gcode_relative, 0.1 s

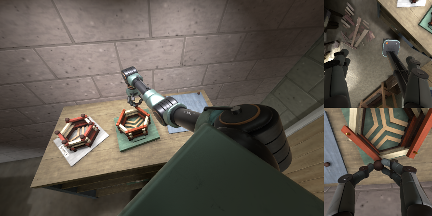R 635 -337 1043, 0 0 -100, 59 81 0, 16, tips 0 -17 145, 12 16 147, -12 15 146. L 379 353 1441, 0 0 -100, 0 -100 0, 126, tips 0 75 145, 12 -74 147, -12 -74 147. Base. Head -45 50. Camera 108 -54 1683, 45 -45 -77, -71 -71 0

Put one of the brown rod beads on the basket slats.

T1 G91 G1 X0.8 Y0.1 Z-1.6 A0.0 B0.0 C0.0 S0.6
